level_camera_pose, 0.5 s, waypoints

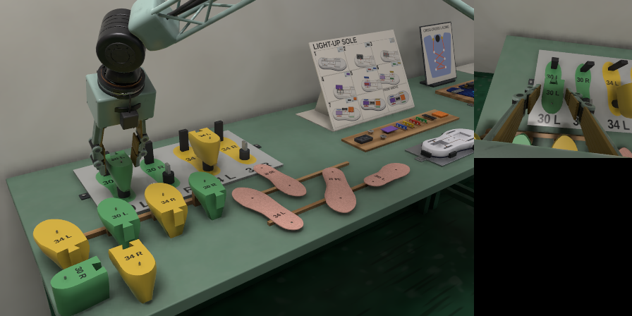R -280 468 919, -22 90 37, 86 0 52, 69. Camera 570, 0 45 89, 100 0 0
R430617480478590537586500552069

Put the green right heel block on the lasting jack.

R430603474478591534590506543069
